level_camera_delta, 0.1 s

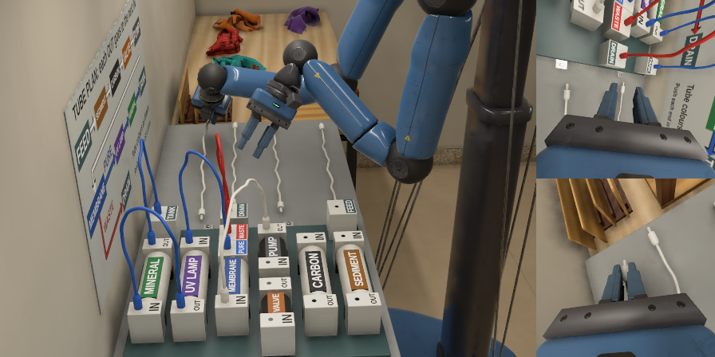R -181 784 1802, -11 75 65, 94 29 -18, 13. L -57 668 1363, -51 78 -37, -84 -54 0, 29. Base. Camera 848, -1 48 88, 100 3 0

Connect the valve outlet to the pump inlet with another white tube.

R501494498488504511488 L500500500500500500500 B500500500
